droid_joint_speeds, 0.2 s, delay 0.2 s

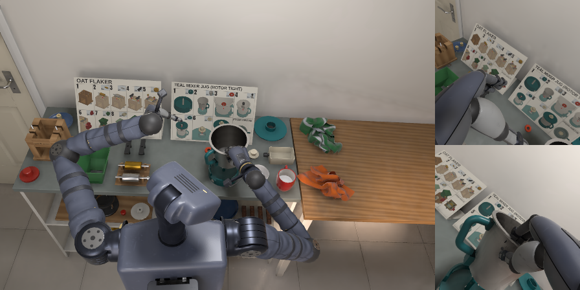R joints 5 48 -9 133 27 -49 27, 518 -217 236, 54 18 -82, 78 26 57, 0, tips 17 43 123, 20 56 125, 5 50 124, -12 49 121, -27 57 108. L joints 98 27 -70 111 -126 98 -37, 570 25 449, 47 -59 -66, -67 -72 17, 96, tips 15 12 123, 21 -106 124, 4 -106 125, -13 -107 122, -28 -104 102. Torso joints 792. Base. Camera -392 -49 1460, 62 -8 -78, -7 -100 5

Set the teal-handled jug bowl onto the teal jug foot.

[-0.04, 0.22, 0.00, -0.12, 0.37, 0.31, -0.13, 1.00, 0.000, 0.000, 0.000, 0.000, 0.000, 0.000, -0.001, 0.012, 0.013, 0.000, 0.000, 0.000, 0.000, 0.000, 0.000, 0.00, 0.00, 0.00, 0.00, 0.00, 0.00, 0.00, 0.00, 0.000, 0.000, 0.000, 0.000, 0.000, 0.000, 0.000, 0.000, 0.000, 0.000, 0.000, 0.000, 0.000, 0.000, 0.000, 0.000, 0.000, 0.000, 0.00]
